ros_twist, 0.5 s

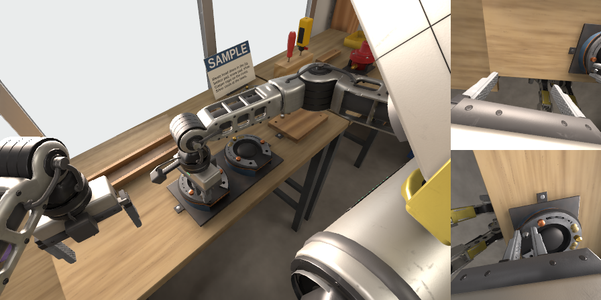R 398 126 70, 0 0 -100, 99 16 0, 22. L 361 343 167, 0 0 -100, -3 -100 0, 110. Base. Camera 62 246 582, 60 -35 -72, -56 -83 -6

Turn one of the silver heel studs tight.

right_twist: {linear: {x: 0.000, y: 0.000, z: 0.000}, angular: {x: 0.00, y: 0.00, z: 1.18}}
right_gripper: {position: 0.022}
left_twist: {linear: {x: 0.000, y: 0.000, z: 0.000}, angular: {x: 0.00, y: 0.00, z: 0.00}}
left_gripper: {position: 0.110}
cmd_vel: {linear: {x: 0.000, y: 0.000}, angular: {z: 0.000}}
